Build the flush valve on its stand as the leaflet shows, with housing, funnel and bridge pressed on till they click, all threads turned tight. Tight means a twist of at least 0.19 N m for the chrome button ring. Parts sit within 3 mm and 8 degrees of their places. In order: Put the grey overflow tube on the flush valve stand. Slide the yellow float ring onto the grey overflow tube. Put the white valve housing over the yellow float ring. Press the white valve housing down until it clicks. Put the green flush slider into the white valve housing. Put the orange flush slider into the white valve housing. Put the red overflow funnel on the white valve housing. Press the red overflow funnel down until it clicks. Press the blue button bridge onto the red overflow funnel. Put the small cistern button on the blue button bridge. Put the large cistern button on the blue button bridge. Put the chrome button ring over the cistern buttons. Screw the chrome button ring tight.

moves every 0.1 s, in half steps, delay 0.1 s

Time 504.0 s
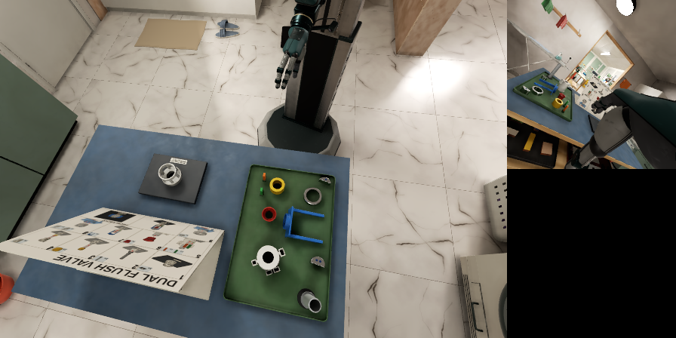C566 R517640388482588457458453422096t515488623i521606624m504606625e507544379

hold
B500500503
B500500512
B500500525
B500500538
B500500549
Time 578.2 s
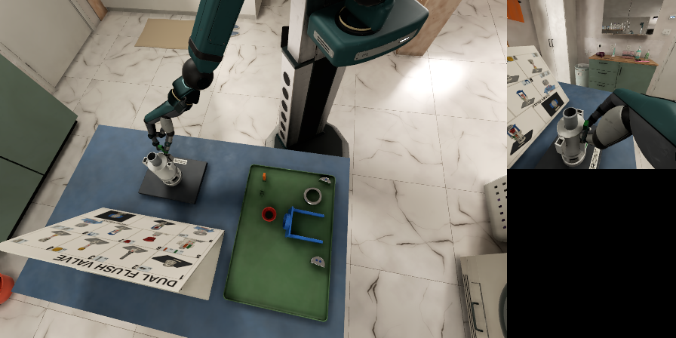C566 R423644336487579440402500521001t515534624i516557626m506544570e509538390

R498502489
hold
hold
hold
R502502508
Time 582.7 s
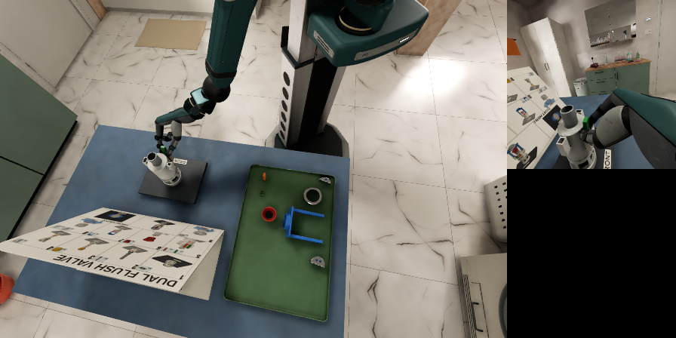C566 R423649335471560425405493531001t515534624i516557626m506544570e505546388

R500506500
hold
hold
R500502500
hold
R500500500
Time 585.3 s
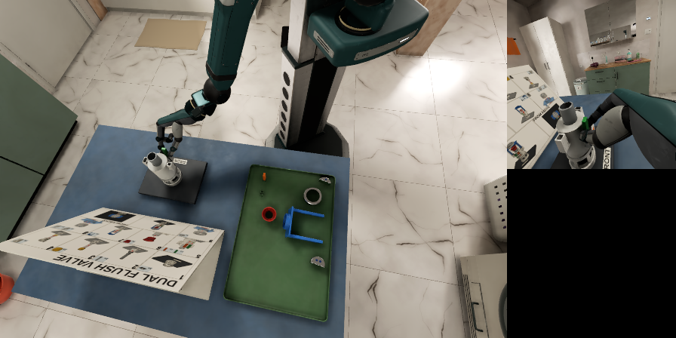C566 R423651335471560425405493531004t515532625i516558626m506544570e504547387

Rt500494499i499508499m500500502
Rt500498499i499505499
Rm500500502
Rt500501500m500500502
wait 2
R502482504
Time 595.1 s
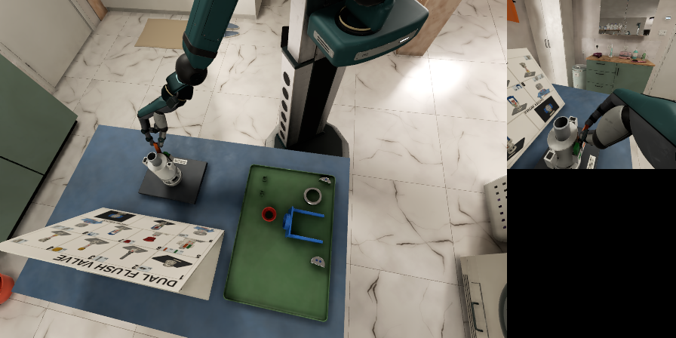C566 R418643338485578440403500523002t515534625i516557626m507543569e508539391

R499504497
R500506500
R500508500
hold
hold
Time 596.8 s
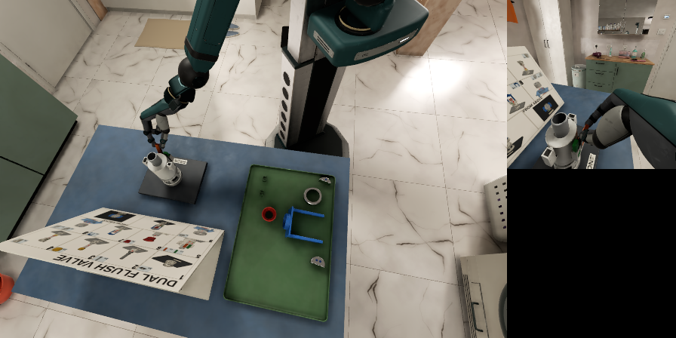C566 R418645338485578439403499524002t515534625i516557626m507543569e507540391

R499502494
R498504489500498500500
R496506488
R498506489
R499504494
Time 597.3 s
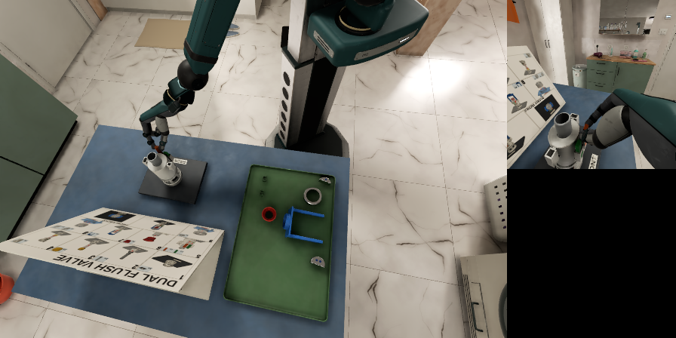C566 R418646336485578439403500523002t515534625i516557626m507543569e507541390

hold
R500500500
hold
Rt500502499i500499500m500500501
Rt500501500m500500501
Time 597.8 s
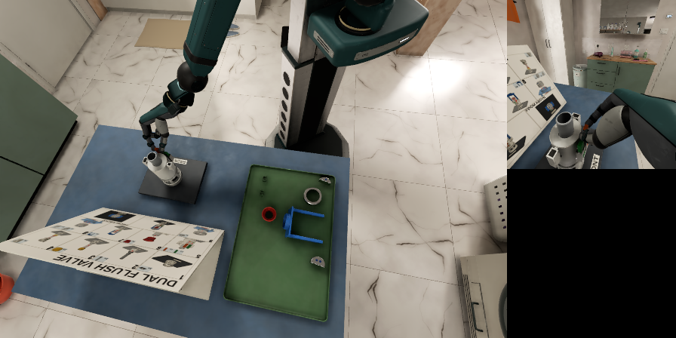C566 R418646336485578439403500523002t515534625i516557626m507543569e507542390

Rt500499500i500501500m500500499
Rt500496500i500503499m500500499
Rt500495500i499505500
Rt500494500i499507500m500500502
Ri499504500
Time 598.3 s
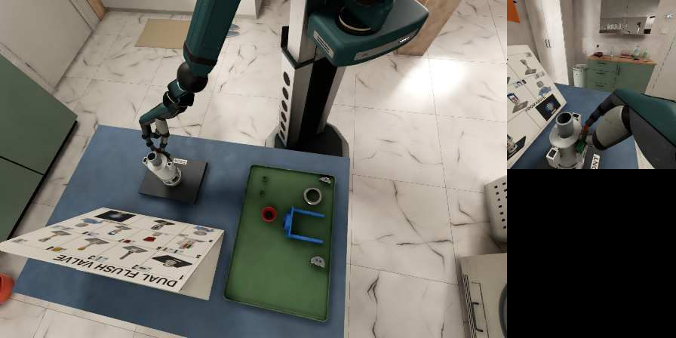C566 R418646336485578439403500523006t515531624i515561626m507543569e507542390

Rt500495500i500502500m500499503
R500498500t499495500m500500502
R503482499t499496500m500500502
R507462497500498500500t499500500m499501502
R528454488500496500500t500503500
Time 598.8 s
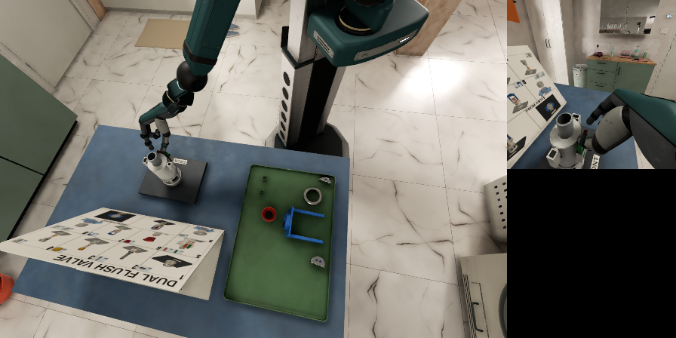C566 R418644336486578439403500523013t515526624i515564626m507543573e508539391

R550458476500492500500
R572462465500488500500
R587468458500486500500t500495500i500506500
R596476454500484500500t500482500i500518500
R598482453500484500500t500482500i500518500
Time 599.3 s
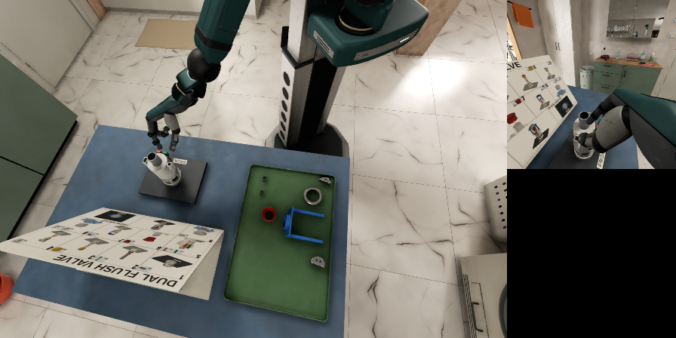C566 R435633328491578438401499514014t515526624i515567626m506544574e520528390

R599490451498484499500
R600496449498482499500
R600500449499482497500
R600504449499482497500
R599512451498480499500
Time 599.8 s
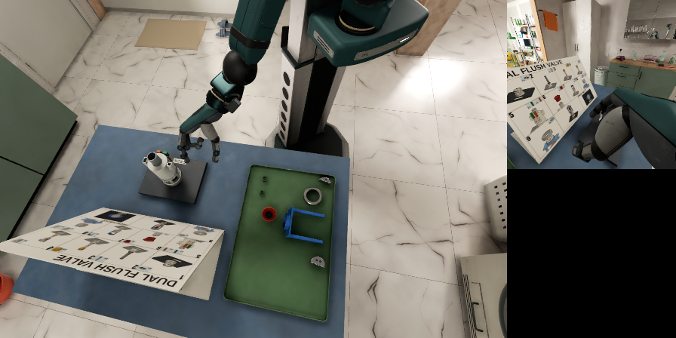C566 R462632316501578437400500498038t515510624i515583626m506544574e531523387

R596524452500480500500
R592540454498482499500
R585556456498482499500
R575570461500484500500
R563582468500486500500
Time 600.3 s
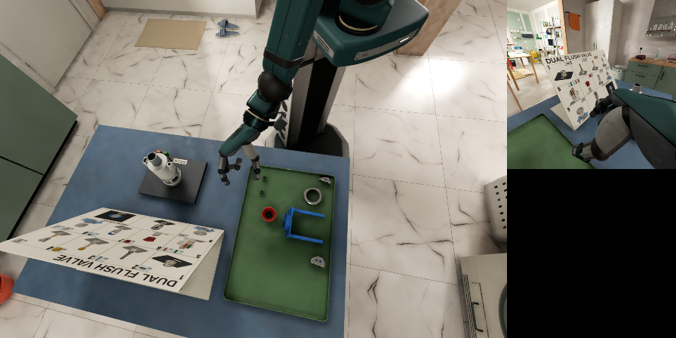C566 R486642305512577438402499481038t515510624i515583626m506544574e534528377

R555588472498488499500
R551588474498490499500
R542574480500492500500
R531554487500494500500
R517530492500496500500
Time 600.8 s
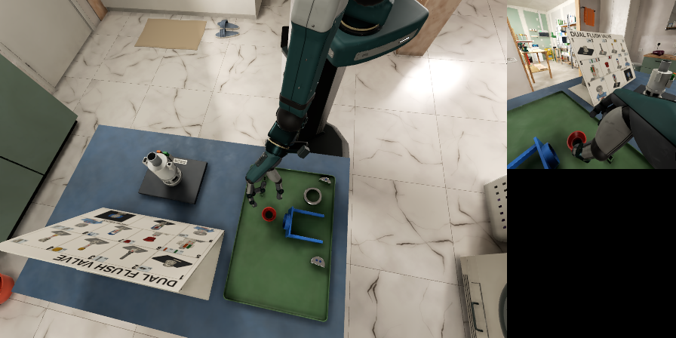C566 R499664299518577439404500471038t515510624i515583626m506544574e531542363

hold
hold
hold
R495508489
R492518480
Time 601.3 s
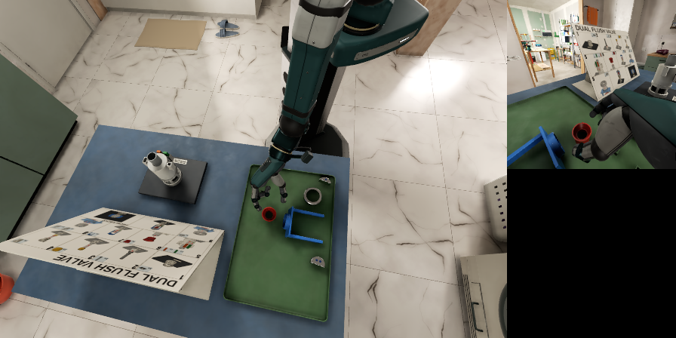C566 R500667297519577439405500470038t515510624i515583626m506544574e530544361

R489526478
R489526480
R493528488
R496530495
R498532499
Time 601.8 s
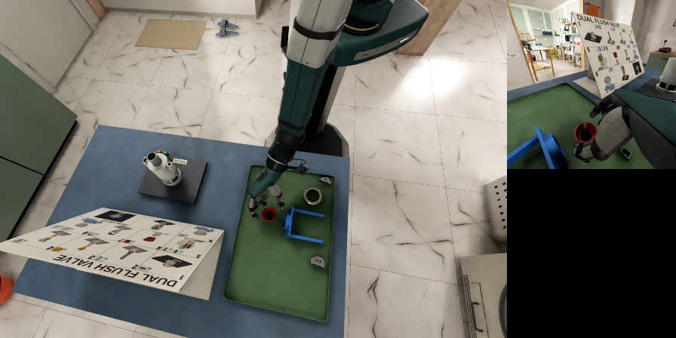C566 R498674293519577439405500470038t515510624i515583626m506544574e528552357

R500530500500500500500
R500518500
hold
hold
Rt500507500i500496500
hold
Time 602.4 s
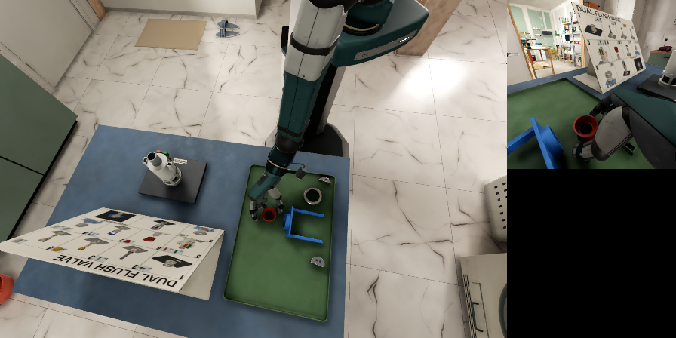C566 R498679293519577439405500470038t515510624i515583626m506544574e527555356

Ri500496500
Rt500504500i500495500
Rt500503500i500495500
Rt500503500i500494500
Rt500504500i500494500
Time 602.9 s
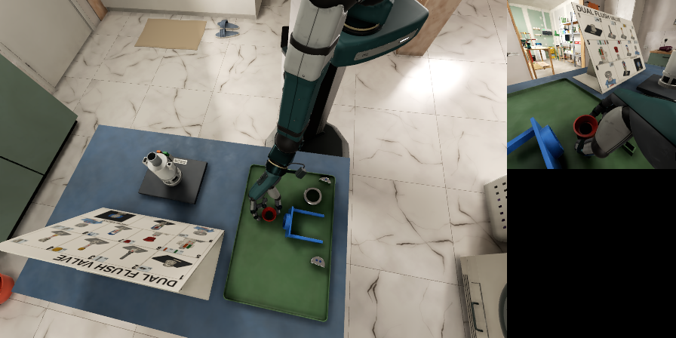C566 R498679293519577439405500470027t515518624i516576626m506544574e527555356

Rt500504500i500494500
Rt500504500i500494500
Rt500504500i500494500
Rt500504500i500494500
Rt500502500i500496499
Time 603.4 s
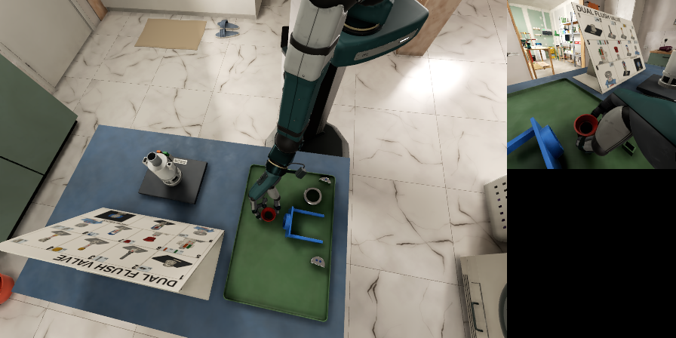C566 R498678293519577439405500470018t515523625i516569626m506544574e527555356

Rt501507498i501491497m500500498
Rt501513497i501487496m501500497
Rt501514497
Rt501514497i501488497m500500497
Rm500500497
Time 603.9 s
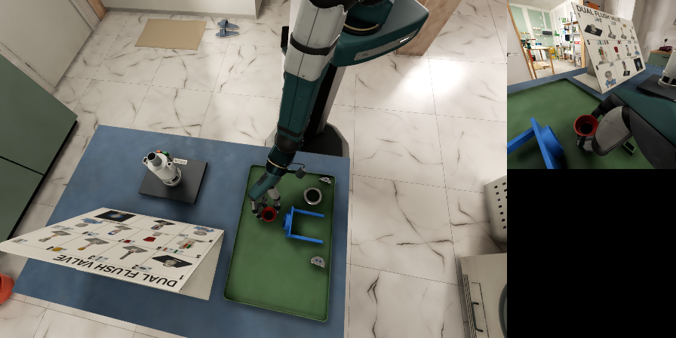C566 R498679293519577439405500470017t515523624i515567625m506544570e527555356

Rm500500497
Ri502487497m500500497
R500496500
R500478500m500500497
R500456500
R500428500m500500497
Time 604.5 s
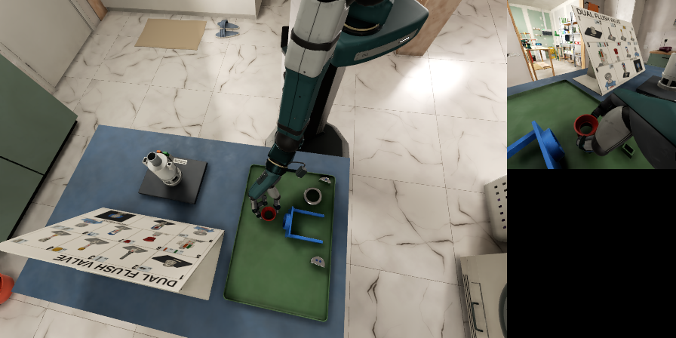C566 R498674293519577439405500470017t515523624i515567626m507544565e528551357

R502408501
R502396501
R500394500t500513497m500501499
R493394503500502500500
R483398508500504500500
